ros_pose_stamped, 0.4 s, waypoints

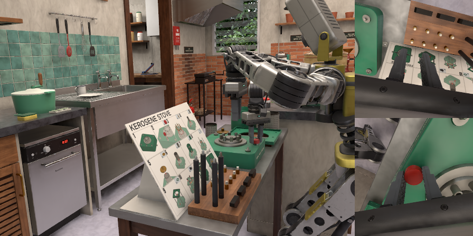R 303 67 846, 0 0 -100, 71 70 0, 29. L 318 312 995, 0 0 -100, 0 100 0, 24. Base. Camera 35 1324 1207, 44 -87 -20, -90 -44 -4
right_pose: {position: {x: 0.3034, y: 0.0673, z: 0.8464}, orientation: {x: -0.386, y: -0.922, z: 0.001, w: 0.002}}
right_gripper: {position: 0.0290}
left_pose: {position: {x: 0.3179, y: 0.3118, z: 0.9947}, orientation: {x: 0.000, y: -1.000, z: 0.001, w: 0.001}}
left_gripper: {position: 0.0244}
base: {forward: 0.0000, left: 0.0000, turn_left: 0.000}

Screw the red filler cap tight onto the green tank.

right_pose: {position: {x: 0.3035, y: 0.0676, z: 0.8453}, orientation: {x: -0.745, y: -0.667, z: 0.001, w: 0.000}}
right_gripper: {position: 0.0189}
left_pose: {position: {x: 0.3179, y: 0.3118, z: 0.9949}, orientation: {x: 0.000, y: -1.000, z: 0.001, w: 0.001}}
base: {forward: 0.0001, left: 0.0000, turn_left: 0.000}
